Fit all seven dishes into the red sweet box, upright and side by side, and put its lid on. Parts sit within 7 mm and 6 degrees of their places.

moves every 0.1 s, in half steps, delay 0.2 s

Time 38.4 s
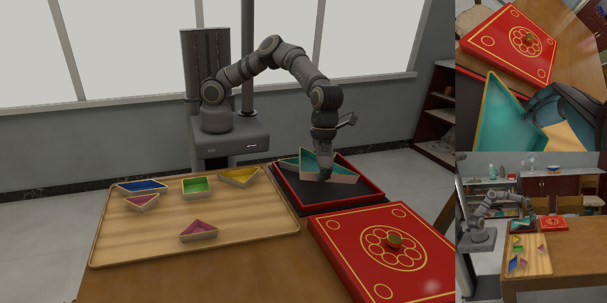C529 R561606417508592538481538410000t512533604i519545605m504545605e535536496

R569510532500544500500
R569514532500536500500
R555520523502524499500
R539524518
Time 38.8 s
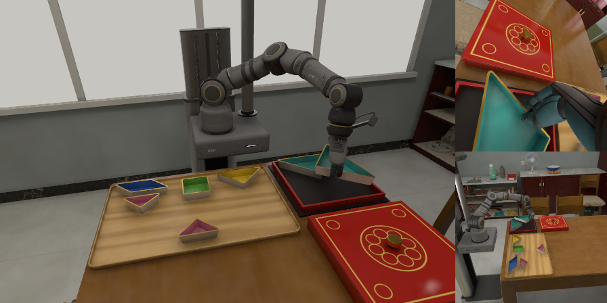C529 R573607422517592534457538418000t512533604i519545605m504545605e539542498

R521518509
R509510504
hold
hold
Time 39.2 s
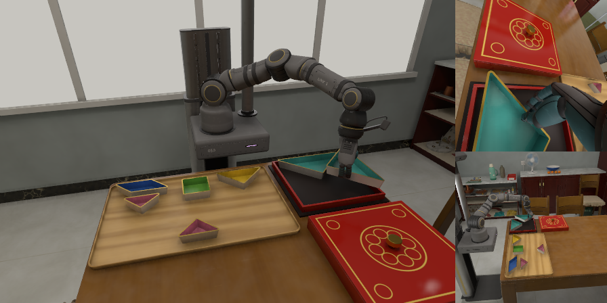C529 R581611425521592532449539423000t512533604i519545605m504545605e541547498

hold
R497498499
R499500498503496501500t503529485i498488495
R499504498501492502500
R502506499498492505500
R502506504491494509500
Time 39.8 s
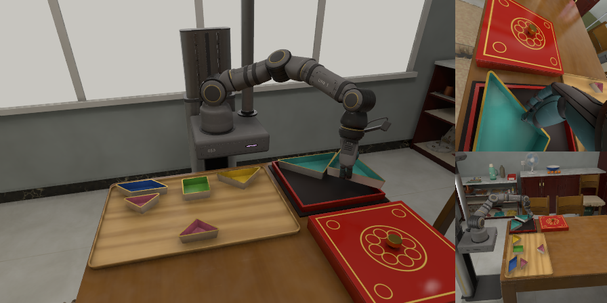C529 R582611426521592533449539423000t512533604i519545605m504545605e541547497

R503506505487498509500
R501506506485500510500
R502506508
R500508509493500504500
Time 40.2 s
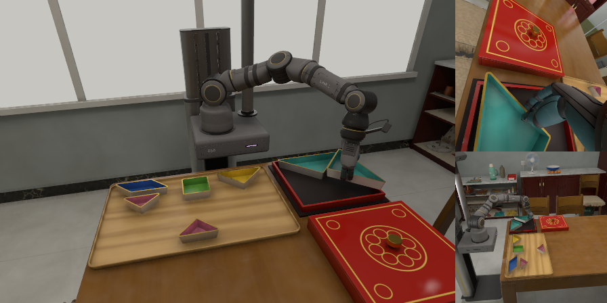C529 R582613426516594530451534420000t512533604i520544605m505545605e542549499

R501508511498500501500
R499506512
R501506511504500498500
R500506509505500497500e502506508
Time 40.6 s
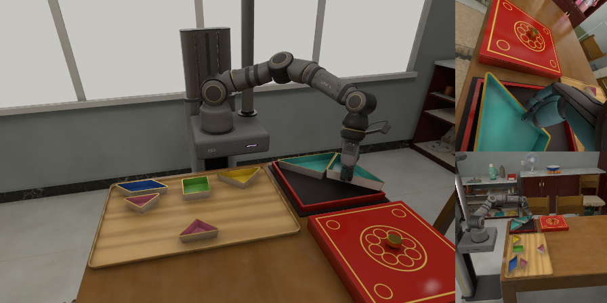C529 R583614427513596525449528418000t512533604i520544605m505545605e543550502

R500508509505500497500e503506505
R499510507505500497500
R499510507505500497500
R498510505506500495500
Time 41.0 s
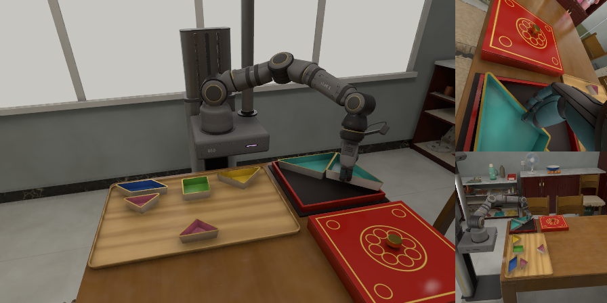C529 R583616429514595527450530419000t512533604i520544605m505545605e544550503

R498510505506500495500
R498510505
R498512505505500497500
R498512505505500497500
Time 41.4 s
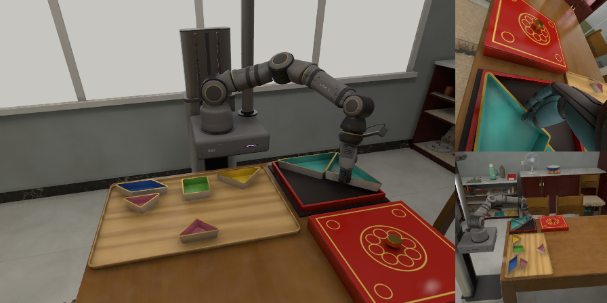C529 R583618430516594529450533420000t512533604i520544605m505545605e544550503

R497512504507500496500
R496510502
R498508501506500495500
R498506501
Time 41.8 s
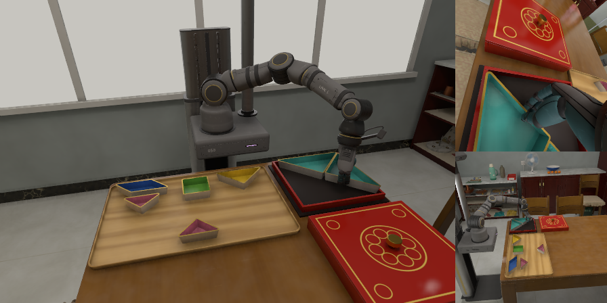C529 R583620431517593532451536421000t512533604i520545605m505545605e544550503

hold
hold
hold
R500502500t502523490i497491496m500490495
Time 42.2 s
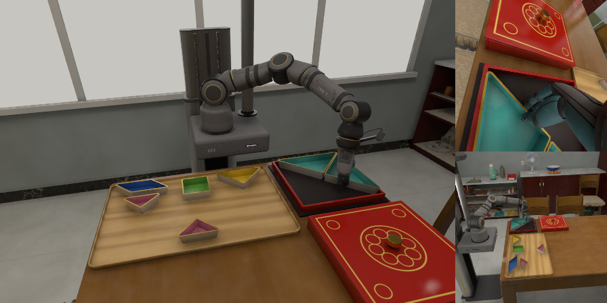C529 R583622432519592534452539422000t512533604i520545605m505545605e543550502

Rt501508498i499497499m500497499
Rt500499500i500501500m499500500
Ri501501500m499502500
Rt500499499i500502500m500502500
Rt500499499i500503500m500503500
Rt500495500i500506500m500506500
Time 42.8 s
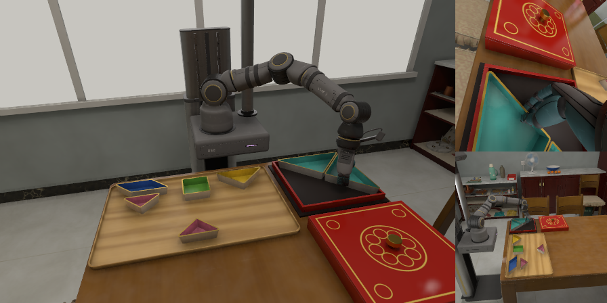C529 R583622432519592534452539422002t512531605i520546605m504546605e543550502

R497498499t500494500i500507500m500506500
Ri500505500
Rt501498500i500502500m501502500
hold
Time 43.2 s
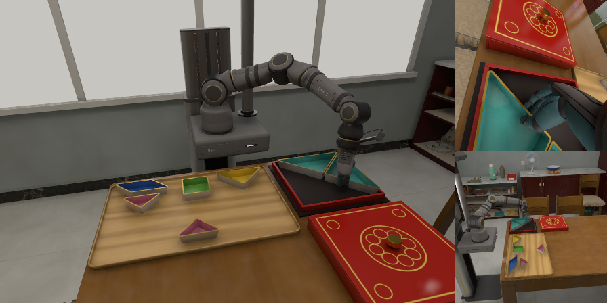C529 R583622432519592534452539422014t512526605i520553605m504552605e543550502

hold
R497476499
R495452498
R470432495498500501500
R440426493496500502500
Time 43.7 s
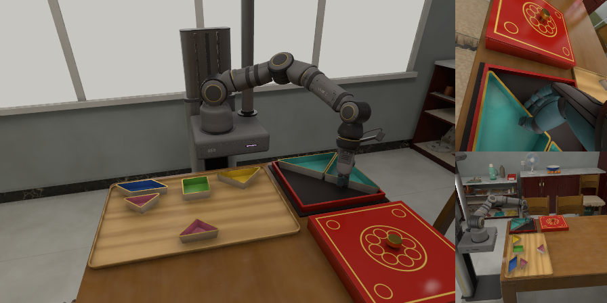C529 R583620432519592534452539422016t513525605i520554605m505553605e543549502

R405438487495500503500
R379458484494500505500e476444533
R365478483494500505500e476450531
R359490481494500505500e476456524
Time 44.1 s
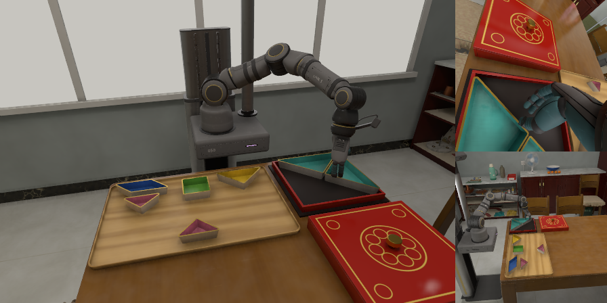C529 R575610430519593533452537421016t513525605i520554605m505553605e540542505

R356496480492502506500
R355498481492502506500
R357500482492502506500
R357498482491500505500
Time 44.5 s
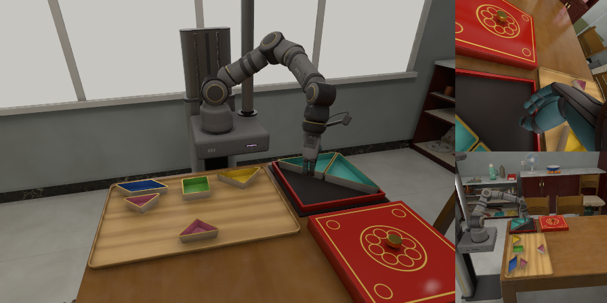C529 R553607427516594529450533420016t513525605i520554605m505553605e536533509

R356498480491500505500
R357498482492500506500e469470484
R357500482492502506500e471474479
R357500482492502506500e467474472
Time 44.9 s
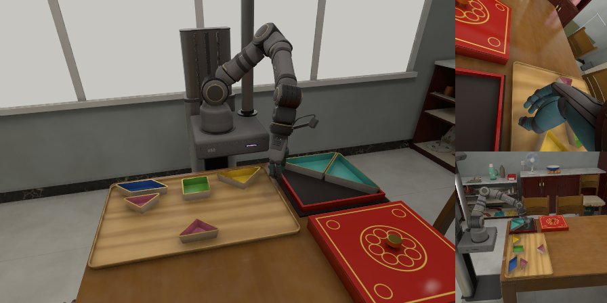C529 R529607424514596524449528418016t513525605i520554605m505553605e531526509

R357500482491502505500e460472467
R356498480489502506500
R356498480490502507500
R356498480492500506500
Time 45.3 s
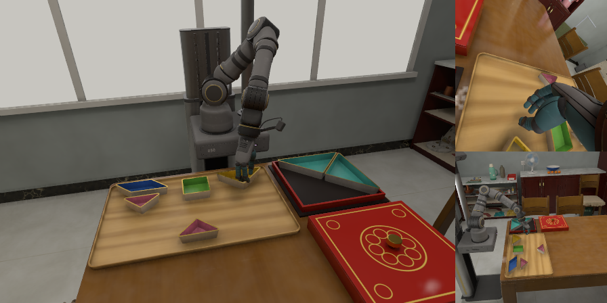C529 R502607420511598518448522418016t513525605i520554605m505553605e523520502

R357500482492500506500
R357500482491500505500
R357500482491502505500
R357498482491502505500
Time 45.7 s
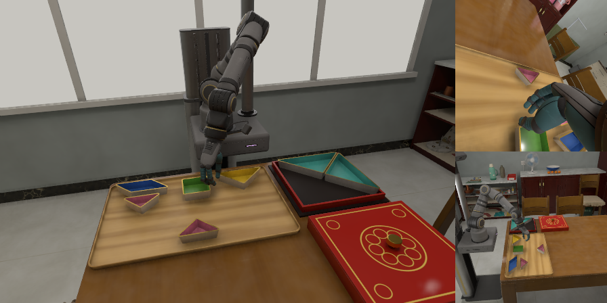C529 R478607417508599514447516417016t513525605i520554605m505553605e512516494

R356498480492502506500
R356498480492502506500
R359502481492502506500
R365506483493502504500
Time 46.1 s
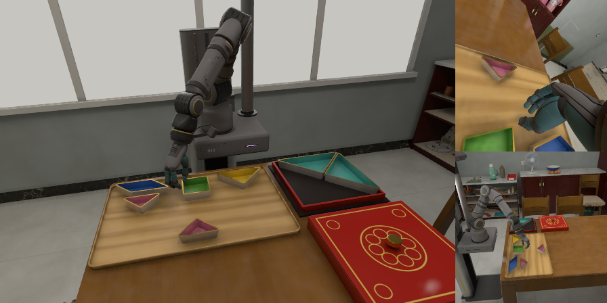C529 R455607414505599509446511417016t513525605i520554605m505553605e497514486

R380510486493500504500e423514461
R397516489
R424524493
R447526494
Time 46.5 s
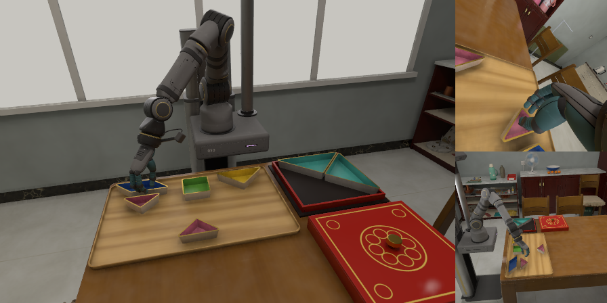C529 R435608411503600506445507417016t513525605i520554605m505553605e487515481

R471522497
hold
hold
hold
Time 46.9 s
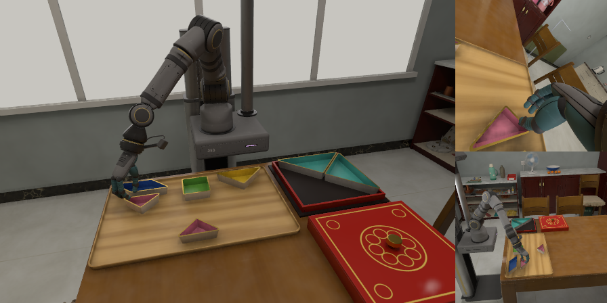C529 R425612410503600505445505416016t513525605i520554605m505553605e480518477

hold
hold
R502512499500502500500
R500526500
R501538502499502498500
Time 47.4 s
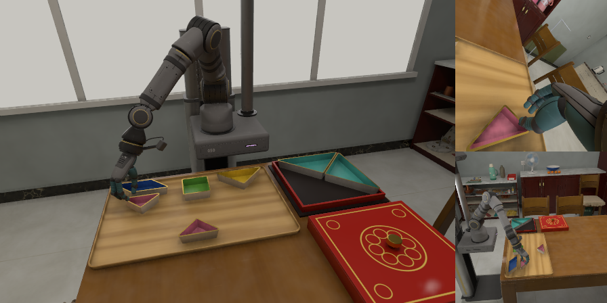C529 R424613410502600505445505416016t513525605i520554605m505553605e479518476

R501540502t500503500i500498500m500497500
R501536502t500506500i500495500m500495500
R500530500m500495500
R500518500t500505500i500495500m500495500
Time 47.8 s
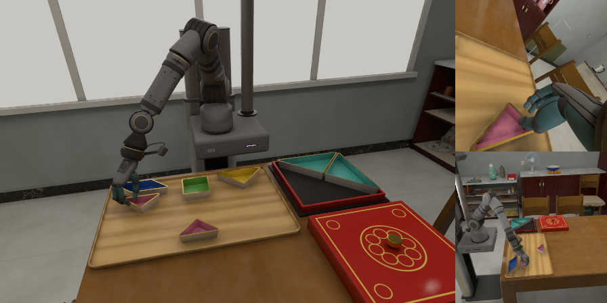C529 R425618410503600504444505417013t513526605i520553605m505552605e475519475

Rt500505500i500495500m500495500
Rt500505500i500495500m500495500
Rt500500499i500495500m500499500
Rt501511496i498496498m499495497
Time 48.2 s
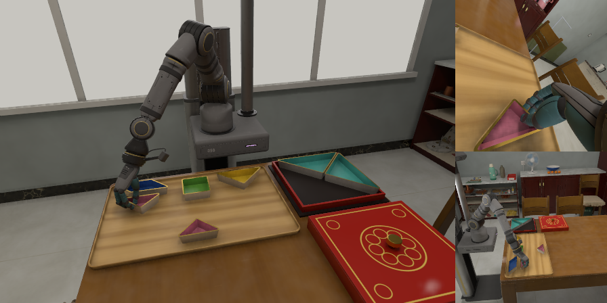C529 R425622410503600504444505417003t513531605i520547605m506546606e473520474

Rt502522490i497491495m499490494
Rt504530484i496488493m499487492
Rt504528485
Rt504527486i498487494
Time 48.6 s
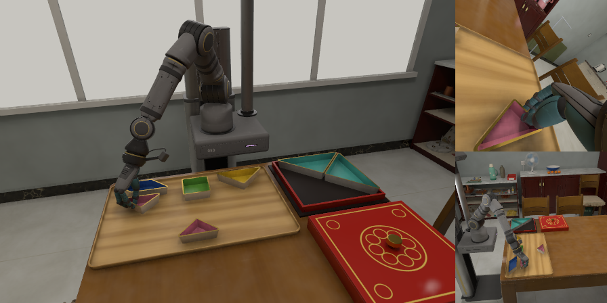C529 R425622410503600504444505417000t513533604i520545605m506545605e473520474

Ri500485494
Rt503526486i499485493
hold
R500488500i494489495
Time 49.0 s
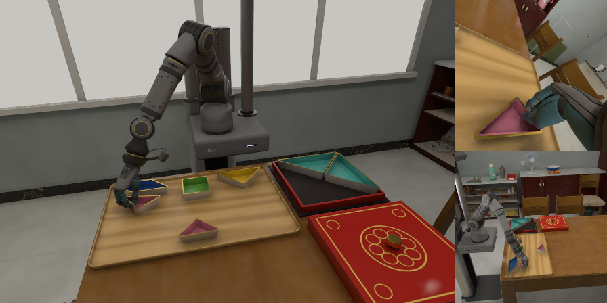C529 R425622410503600504444505417000t513534604i520546605m503544605e473520474

R500466500
R512440501500494500500
R533422503500484500500
R565424507500472500500i496487494
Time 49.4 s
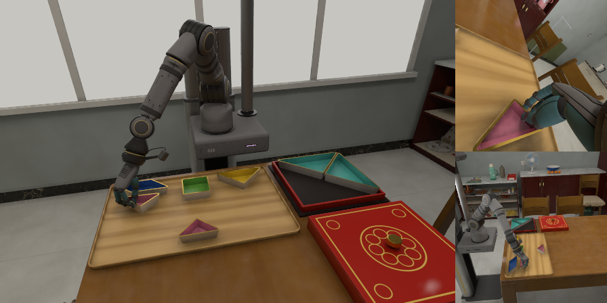C529 R425619410503600504445505417000t513533604i521545605m503544605e476519476

R599442512500464500500
R622464513500458500500
R634482515502454499500
R637492516502450499500
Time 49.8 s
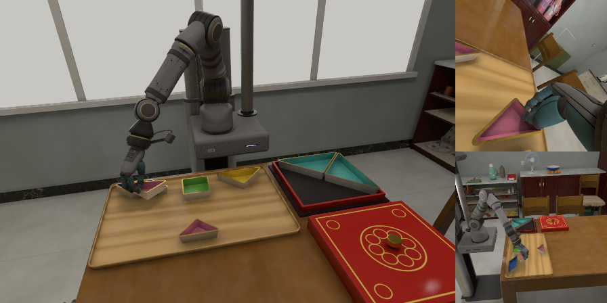C529 R434608411502600504456505411000t513534604i518545605m503544604e480513483

R635498517502450499500
R632500519500450500500
R630500520500450500500t502527486i499485493m501489494
R627498522502448499500
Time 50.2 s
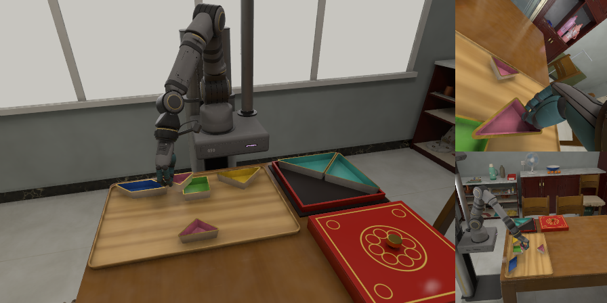C529 R456606414501600505481505402000t513534604i517546605m503543604e482509493

R624498525502448499500
R623498528502448499500t501527486i496488494
R620500532500450500500
R621500536500450500500
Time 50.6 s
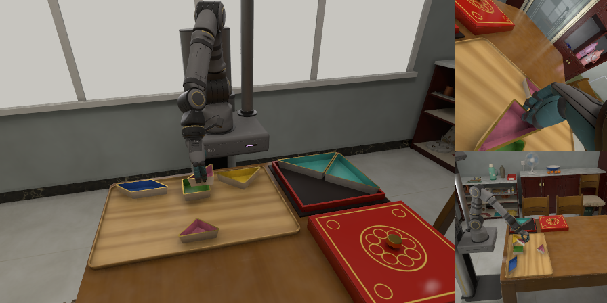C529 R477606417499600505511505401000t513533604i522544605m505545605e483507499

R620500539502450499500
R622500542502450499500
R622498547501450497500
R624498550501450497500
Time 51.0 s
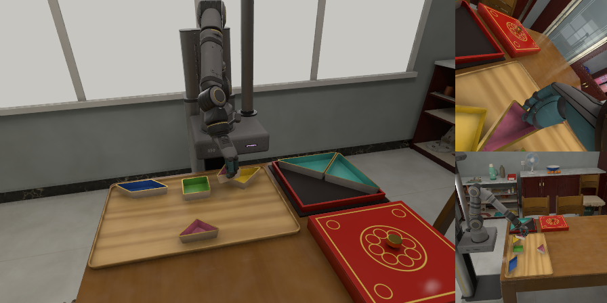C529 R500606424497600505542506410000t512533604i521543605m506545605e484506503

R625498554501450497500
R625502557500452500500
R623504558500454500500t503527486
R614508553500460500500
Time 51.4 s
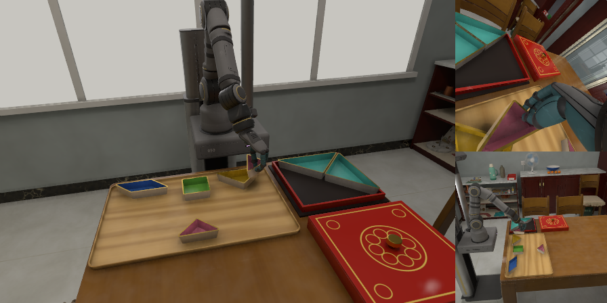C529 R521606432496600504566505425000t512533604i521543605m506545605e486506504

R601514546502468499500
R580520537502478499500
R557526527
R533522516
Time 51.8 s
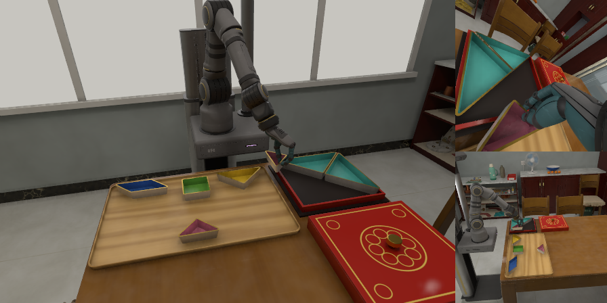C529 R538607440495600503580506440000t512533604i521543605m506545605e489506503

R515514508
R505506502
hold
hold
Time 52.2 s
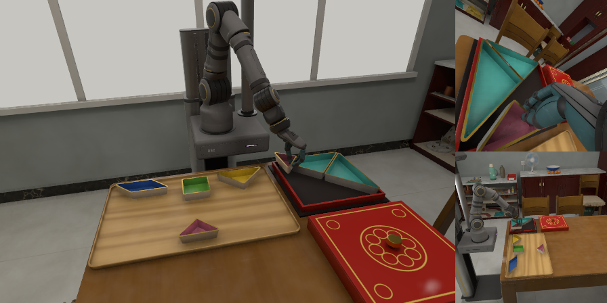C529 R546611444495600503583506445000t512533604i521543605m506545605e492508500

hold
hold
R497500499499504503500
R497502499499508507500
R499502498498510510500t504527486i495488494
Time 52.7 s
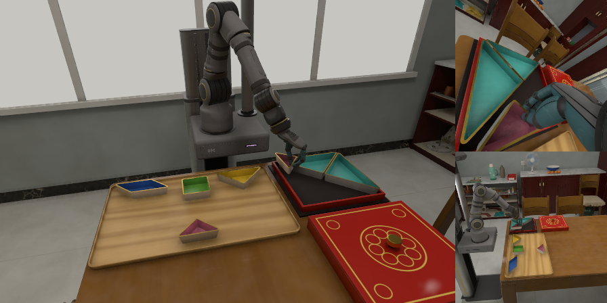C529 R546612444495600503583506445000t512533604i521543605m506545605e492508499

R499504498498512510500
R499506498
R499510498
R499512498
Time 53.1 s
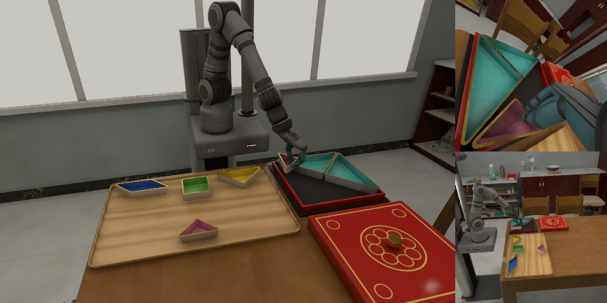C529 R546612444490599503579510439000t513533604i516545605m505543604e494508501

R499514498
R499514498
R498514501
R498514501
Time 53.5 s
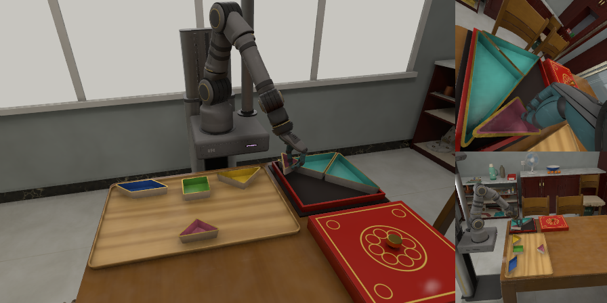C529 R546614444490599503578510439000t513534604i515545605m505543604e495508499

R498516501t501527486
R500516500
R499516498
R499514498t502525487i501484493m499487492
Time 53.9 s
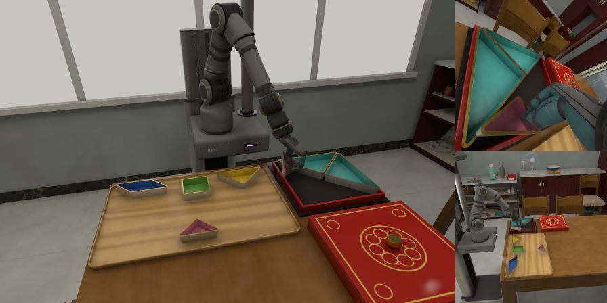C529 R546617444489599503578510439000t513535604i515546605m505544605e495509497

R499514498
R497516499t501524488
R499514498
R499500498
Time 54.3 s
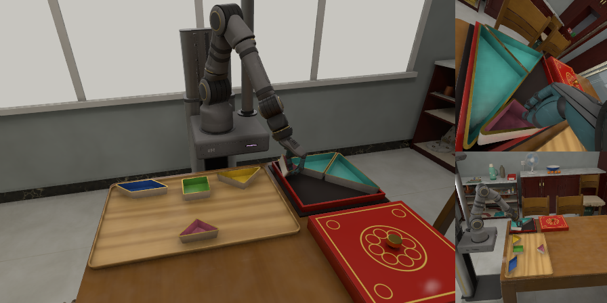C529 R546619444489599503579510439000t513536603i520547606m504545605e496510495

hold
hold
hold
hold
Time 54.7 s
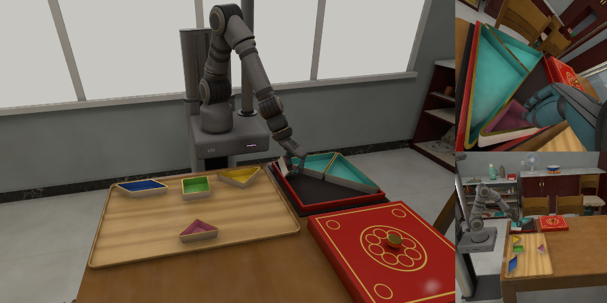C529 R546619444489599503579510439000t513535603i520547606m504545605e495510495

Rt499523488i496484492m500486492
hold
R498498496
R500494496
R502490495
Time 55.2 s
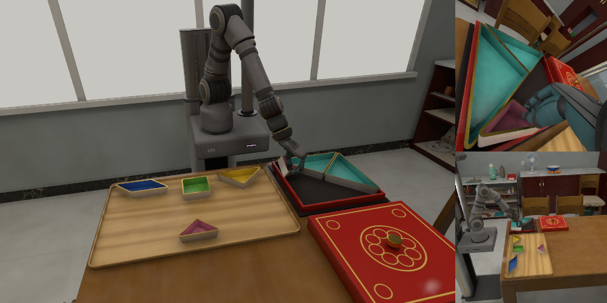C529 R546619444489599503578510439000t513535603i520547606m507545605e495510495

R506488490
R511490487
R514492484
R515494481
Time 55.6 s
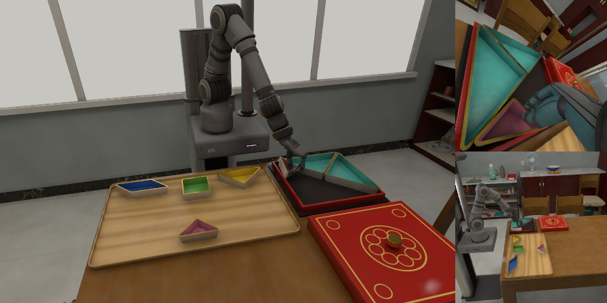C529 R546618443489599503578510439000t513535604i520545605m507545605e496510496

R515496481i497487494
R510498485
R507498492
R503498496
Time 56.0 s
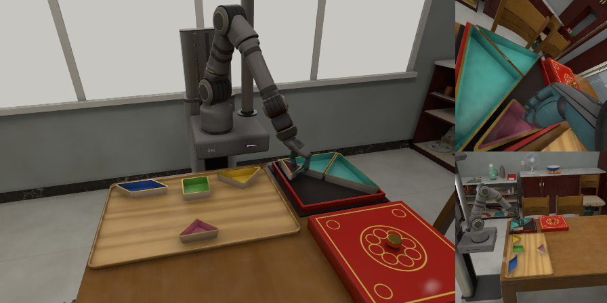C529 R549617440489599503579510439000t512534604i518545605m507545605e498510495

Ri499486493
hold
hold
R497500499502500499500
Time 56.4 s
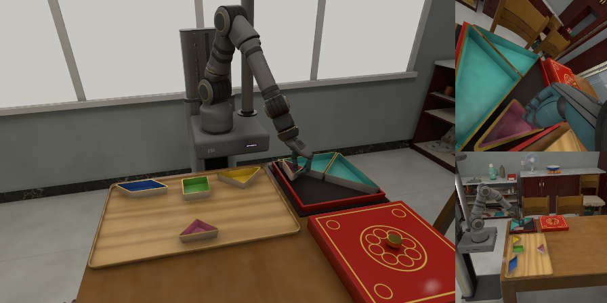C529 R549617440490599503578510439000t511534604i515545604m506544605e499511495

R494502501507496492500
R490504503511492483500
R487506505515488476500t502526487i501486493
R488504504513488477500
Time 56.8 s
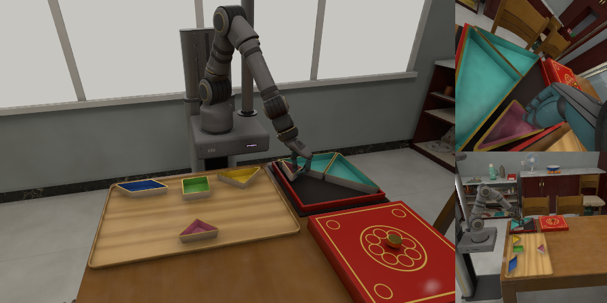C529 R549617440491600505579510440000t511534604i515544604m506544605e498511494

R488504504510492484500i500488494m498486491
R489506506504496491500i497494498m497485491
R489508508t502527487i496496499
R491508509i496494498
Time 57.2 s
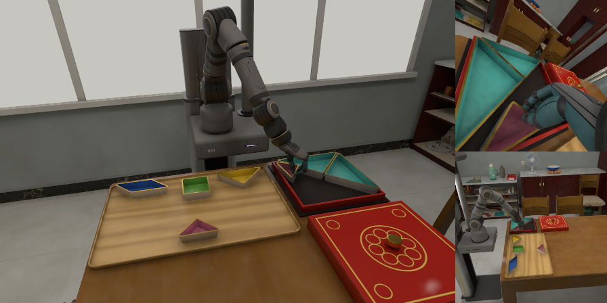C529 R548618441502599511583504445000t511533604i522542604m505545605e490512487

R491506509t503526487i497490495
R491506509
R491506509
R493506508
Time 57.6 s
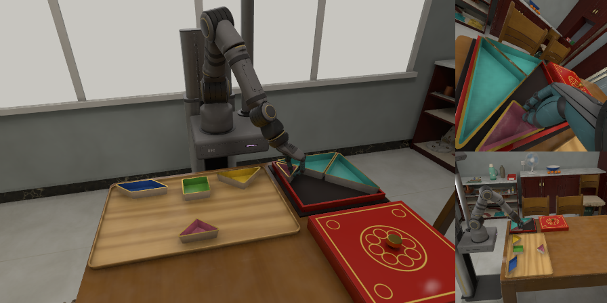C529 R546620443503599512584504445000t511534604i520545605m505545605e488512486

R494504505
hold
hold
hold
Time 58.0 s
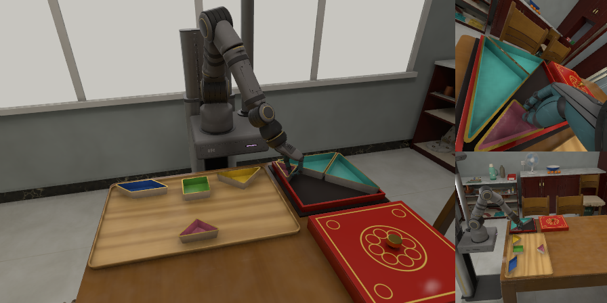C529 R546621444503599512584504445000t511534604i521545605m505545605e487512486

Rt503521490i497491496m499488493
Rt501508497i499497499m500495498
Rt500499500i500501500m501500500
Rt500499500m501501500
Rt500499500i500502500m500502500
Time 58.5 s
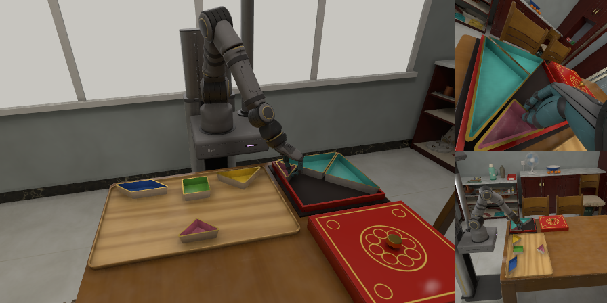C529 R545621444503599512584504445000t512533604i520546605m505545606e487512486

Rt500498500i500502500m500502500
Rt500495500i500505500m500506500
Rt500494500i500506500m500506499
Rt501495500i500504500
Rm500502500
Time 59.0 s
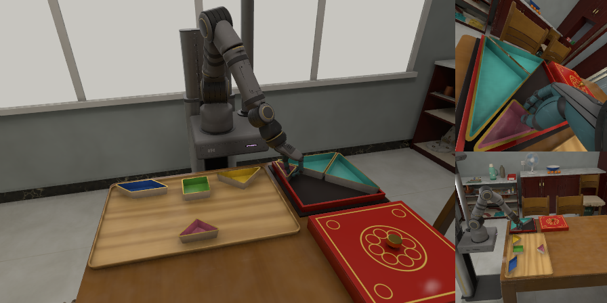C529 R545621444503599512584504445009t512529604i521550605m506550606e487512486

hold
hold
R498480501
R495460498500504500500i499501500
R476440492501510502500
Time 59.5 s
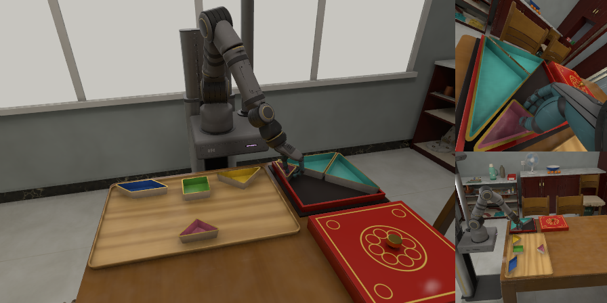C529 R545621444503599512584504445015t513525604i521553605m506553605e487512486

R450436483500518504500
R421444474501526506500
R397460468502532508500
R384478464503536510500
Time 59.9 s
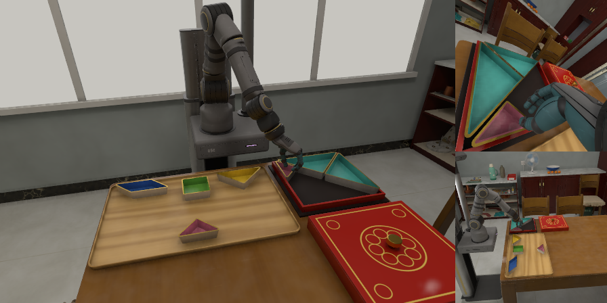C529 R541612443503599511580505440016t513525604i520554605m506553605e487507498

R378490460503538510500
R375496459504540512500
R375500459504540512500
R375500459504540512500
